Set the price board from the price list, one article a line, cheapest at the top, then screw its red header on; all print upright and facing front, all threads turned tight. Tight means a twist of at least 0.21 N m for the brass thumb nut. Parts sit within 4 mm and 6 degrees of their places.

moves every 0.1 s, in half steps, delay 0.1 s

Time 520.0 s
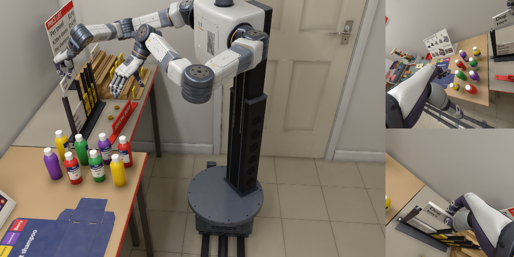C538 R356689595498599510401497510002t515538624i523556626m507556625r491540561l480538555e414664662 L433677543500600500586500552096t515512623i521394624m504394625r487393622l472396602e500640487

Re494474510
Re492458516
Re490444517
Re491444515
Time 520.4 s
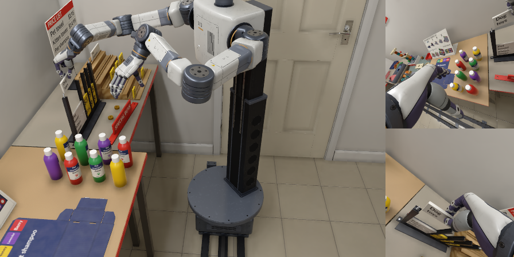C538 R356689596497599510401496510002t515538624i523556626m507556625r491540561l480538555e413660664 L433677544500600500586500552096t515512623i521394624m504394625r487393622l472396602e500640487

Re493442512
Re494442508
Re495442505
Re497444503
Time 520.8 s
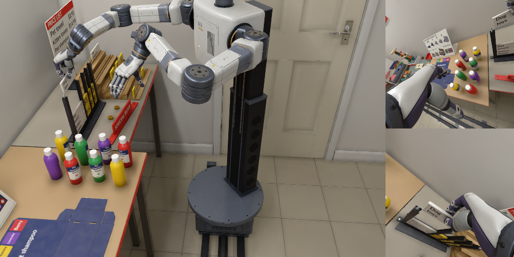C538 R356689596497599510401496510002t515538624i523556626m507556625r491540561l480538555e412649667 L433677544500600500586500552096t515512623i521394624m504394625r487393622l472396602e500640487

Re499444502 Le500500498
Re500444500 Le500500498
Re500446494
Re502448491
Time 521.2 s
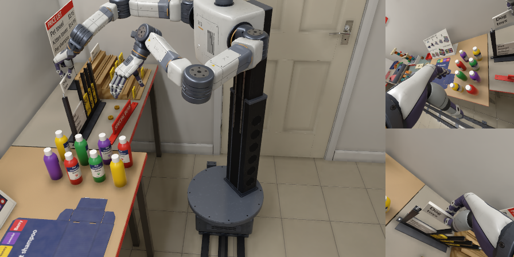C538 R356689596498599510401497510002t515538624i523556626m507556625r491540561l480538555e412638667 L433676544500600500586500552096t515512623i521394624m504394625r487393622l472396602e500640487

Re502462493
hold
hold
hold
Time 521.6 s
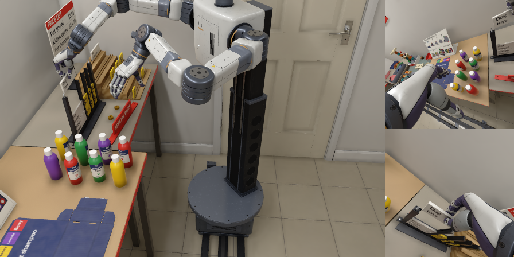C538 R356689596498599510401497510002t515538624i523556626m507556625r491540561l480538555e412630666 L433677544500600500586500552096t515512623i521394624m504394625r487393622l472396602e500641487

R502506500500496500500
R504510499499494502500
R504516501
R502516500
R500516500
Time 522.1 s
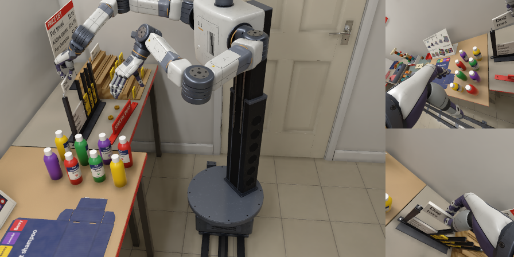C538 R357691595496600509400496507002t515538624i523556626m507556625r491540561l480538555e412631667 L433677544500600500586500552096t515512623i521394624m504394625r487393622l472396602e500641487

R500516498
R499512494
R498506492
R499504496494500500500
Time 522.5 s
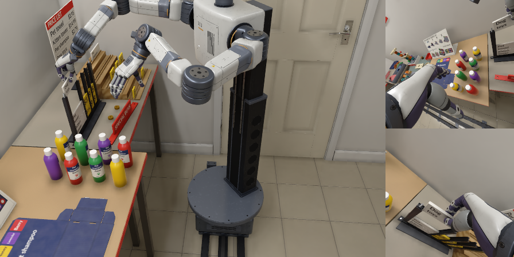C538 R357694595496600509400496508002t515538624i523556626m507556625r491540561l480538555e412633667 L433677544500600500586500552096t515512623i521394624m504394625r487393622l472396602e500641487

R501506504488500501500
R502510508486500501500
R502516510486500501500
R501526506e504506517
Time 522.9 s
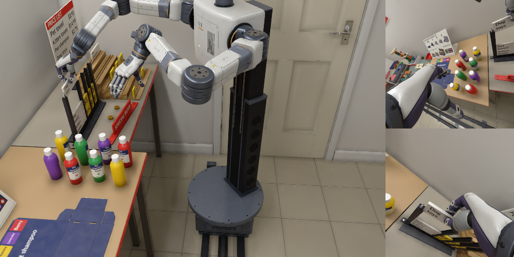C538 R357695595496600503400496508002t515538624i523556626m507556625r491540561l480538555e412634669 L433677544500600500586500552096t515512623i521394624m504394625r487393622l472396602e500641487

R501540504 Le500494500
R500564500
R500580500
R500562502
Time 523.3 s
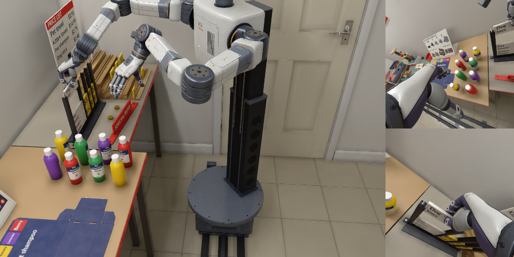C538 R357703596496600499400496508002t515538624i523556626m507556625r491540561l480538555e413636671 L433676544500600500586500552096t515512623i521394624m504394625r487393622l472396602e500640487

hold
R500502500
hold
hold
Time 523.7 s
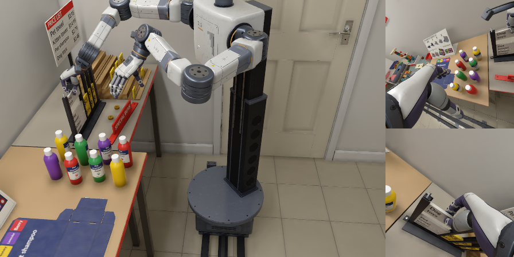C538 R357711596496600499400496508002t515538624i523556626m507556625r491540561l480538555e412640670 L433677544500600500586500552096t515512623i521394624m504394625r487393622l472396602e500640487

Rt501512496i499494498m499494497
Rt501500500i500499500m500499500
Rt500498500i500502500m500502500
Rt500496500i500504500m500504500
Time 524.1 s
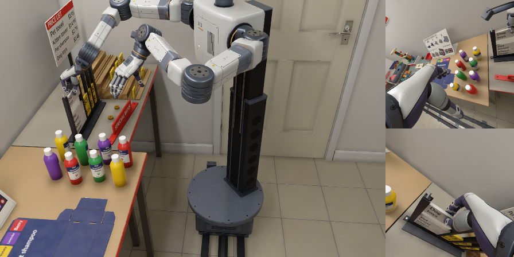C538 R357711596496600499400496508004t515537625i523557626m507556626r491540561l480538555e412640670 L433677544500600500586500552096t515512623i521394624m504394625r487393622l472396602e500640487

Rt500491499i500511499m500511499r500500501l500500501
Rt500485500i500515500m500515500r500500502l500501503
Rt500488500i500511500m500511500
Rt500494500r499500502l500501503
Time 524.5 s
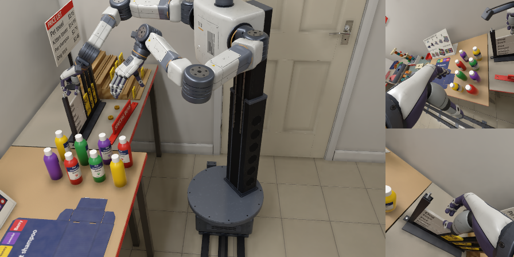C538 R357711596496600499400496508024t515528624i523567625m507567625r491540562l479538556e412640670 L433677544500600500586500552096t515512623i521394624m504394625r487393622l472396602e500640487

Rr499500502
Rr500500502
R500484502r500500502l500500501
R501452504i501500500
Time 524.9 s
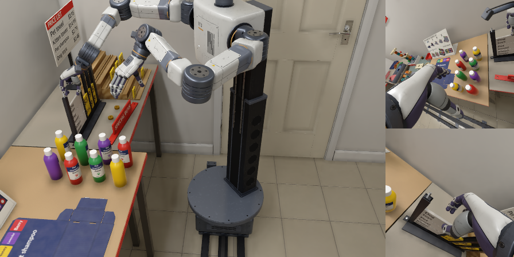C538 R357711596496600499400496508035t515522624i523572626m507572625r490540565l479539559e412640670 L433677544500600500586500552096t515512623i521394624m504394625r487393622l472396602e500640487

R504432524
R511432559
R517452593e533478591
R520470614500500498500e545486606
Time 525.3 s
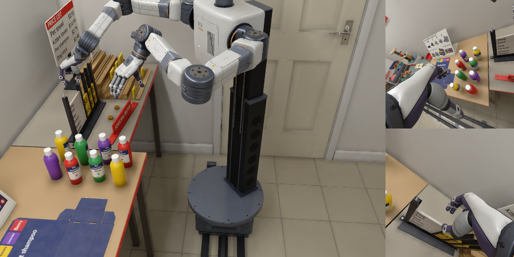C538 R358699603495600499400495508035t515522624i524572626m507572625r490540566l479539559e414636676 L433677543500600500586500552096t515512623i521394624m504394625r487393622l472396602e500640487

R522484620
R520488623
R521490618
R521488618501500498500
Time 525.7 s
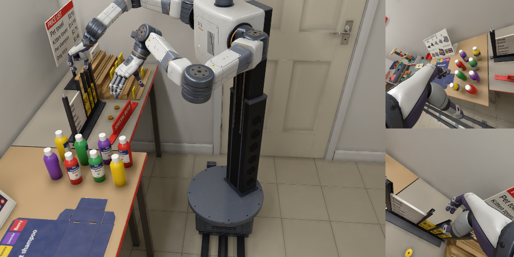C538 R362695627496600499400496508035t515522624i524572626m507572625r490540566l479539559e424635697 L433677544500600500586500552096t515512623i521394624m504394625r487393622l472396602e500640487

R521490618
R521492618
R522496620
R520498621500502498500
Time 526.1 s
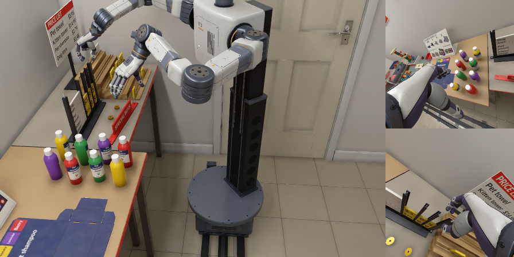C538 R367694651497600499400497508035t515522624i524572626m507572625r490540566l479539559e440639715 L433677544500600500586500552096t515512623i521394624m504394625r487393622l472396602e500640487

R520508621
R520526614e585524545
R520540613502500500500e580522538
R519546611e576522531
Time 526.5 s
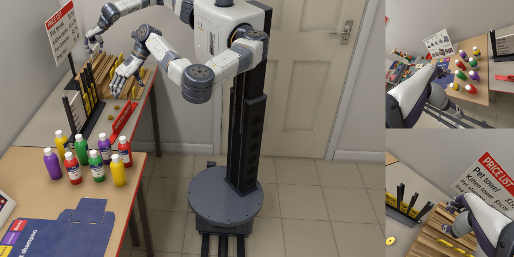C538 R371697674498600499400498509035t515522624i524572626m507572625r490540566l479539559e457643727 L433677544500600500586500552096t515512623i521394624m504394625r487393622l472396602e500640487

R519546611e572518525
R519546611500502498500
R521546610
R522546612
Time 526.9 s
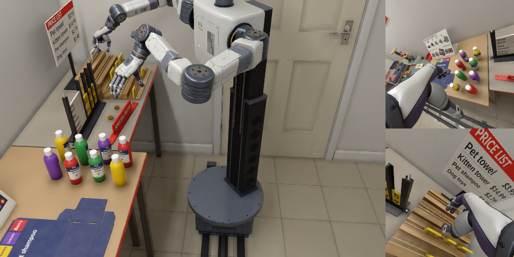C538 R375706696499600499400499509035t515522624i524572626m507572625r490540566l479539559e472647732 L433677544500600500586500552096t515512623i521394624m504394625r487393622l472396602e500640487

R520546613e546506509
R519546611502500500500e539506507
R520546613e532508504
R522546612e521504503
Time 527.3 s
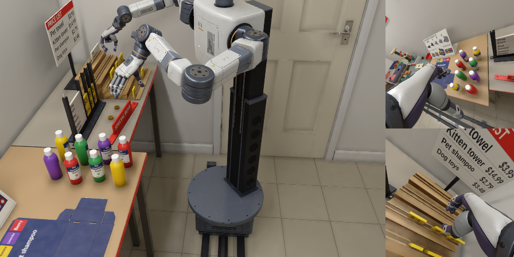C538 R379715718499600500400499509035t515522624i524572626m507572625r490540566l479539559e481648734 L433677544500600500586500552096t515512623i521394624m504394625r487393622l472396602e500640487

R519546611e513510501
R519546609e508514500
R517550593500502498500e500516498
R513556567e493518496
